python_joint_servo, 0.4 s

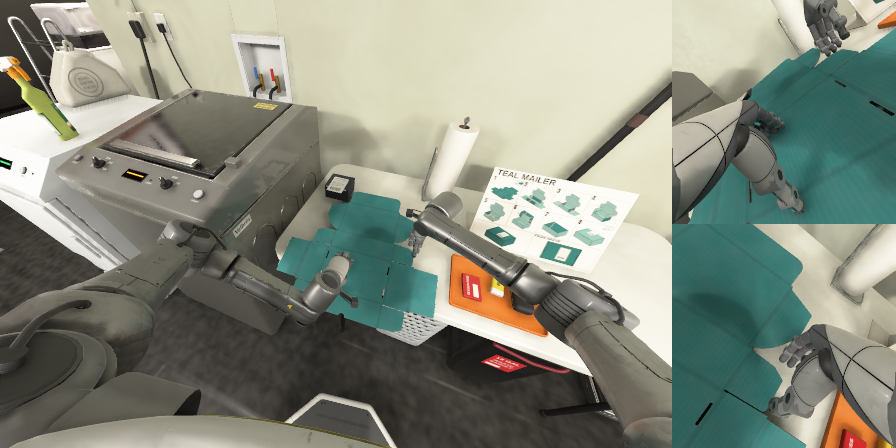R joints 47 34 -55 83 47 -76 60, 687 -167 809, -36 12 -92, 92 -10 -38, 58, tips 13 14 134, 25 88 135, 6 89 135, -11 89 131. L joints 51 38 -104 107 -12 -72 113, 551 68 761, 26 -2 -97, -96 13 -26, 104, tips 9 11 132, 25 -112 135, 7 -113 135, -11 -113 131. Torso joints 767. Base. Head 11 46. Camera 135 15 1466, 68 13 -72, 19 -98 0
right.servo_j([0.827, 0.592, -0.955, 1.451, 0.820, -1.330, 1.040])
right.gripper.move(0.058)
right.move_thumb(0.013, 0.014, 0.134)
right.move_index(0.025, 0.088, 0.135)
right.move_middle(0.006, 0.089, 0.135)
right.move_ring(-0.011, 0.089, 0.131)
left.servo_j([0.892, 0.665, -1.813, 1.863, -0.211, -1.252, 1.974])
left.gripper.move(0.104)
left.move_thumb(0.009, 0.011, 0.132)
left.move_index(0.025, -0.112, 0.135)
left.move_middle(0.007, -0.113, 0.135)
left.move_ring(-0.011, -0.113, 0.131)
torso.move(0.767)
base.move(0.000, 0.000, 0.000)
head.move(0.193, 0.802)

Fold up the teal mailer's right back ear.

right.servo_j([0.773, 0.571, -0.976, 1.448, 0.764, -1.289, 1.060])
right.gripper.move(0.059)
right.move_middle(0.006, 0.088, 0.135)
left.servo_j([0.896, 0.664, -1.811, 1.860, -0.192, -1.243, 1.968])
left.move_thumb(0.009, 0.009, 0.133)
